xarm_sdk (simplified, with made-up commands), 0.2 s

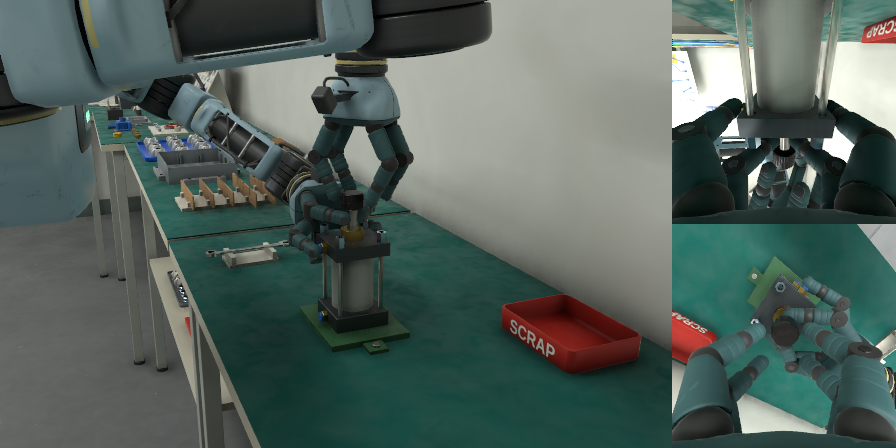R 422 -19 171, -1 0 -100, -61 79 0, 33, tips 19 -25 131, 19 25 131, -19 24 131, -19 -24 131. L 407 -22 121, 0 -100 -7, 100 0 0, 70, tips 18 40 131, 19 -46 132, -19 -10 131, -19 11 131. Base. Camera 120 -714 359, 35 89 -29, 93 -36 -1
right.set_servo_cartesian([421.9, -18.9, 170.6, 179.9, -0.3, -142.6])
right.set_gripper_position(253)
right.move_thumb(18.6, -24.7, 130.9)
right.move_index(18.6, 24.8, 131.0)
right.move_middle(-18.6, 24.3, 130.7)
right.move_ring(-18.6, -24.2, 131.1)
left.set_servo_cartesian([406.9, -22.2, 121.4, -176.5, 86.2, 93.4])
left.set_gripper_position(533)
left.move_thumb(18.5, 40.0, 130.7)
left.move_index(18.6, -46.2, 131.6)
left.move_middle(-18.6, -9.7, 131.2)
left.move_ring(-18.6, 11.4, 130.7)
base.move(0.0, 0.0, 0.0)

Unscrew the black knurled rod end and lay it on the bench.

right.set_servo_cartesian([426.0, -29.9, 170.6, 180.1, -0.2, -180.1])
right.set_gripper_position(251)
right.move_thumb(18.6, -24.5, 130.8)
right.move_index(18.6, 24.5, 130.9)
right.move_middle(-18.6, 24.4, 130.6)
right.move_ring(-18.6, -24.1, 130.9)
left.set_servo_cartesian([406.9, -21.8, 121.3, -177.1, 86.1, 92.9])
left.set_gripper_position(420)
left.move_thumb(18.6, 13.2, 125.9)
left.move_index(18.6, -0.9, 120.6)
left.move_middle(-18.6, 28.9, 100.5)
left.move_ring(-18.6, -25.1, 106.3)
